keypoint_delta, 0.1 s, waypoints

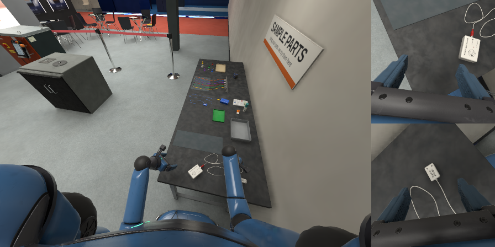R 336 799 271, 45 86 -22, -63 13 -77, 91. L -100 733 326, 44 79 42, 69 0 -73, 93. Base. Camera 1667, 0 76 65, 100 0 0

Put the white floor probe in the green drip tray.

R516512484507493518555468476 L500500500503501497497501503 B500500500
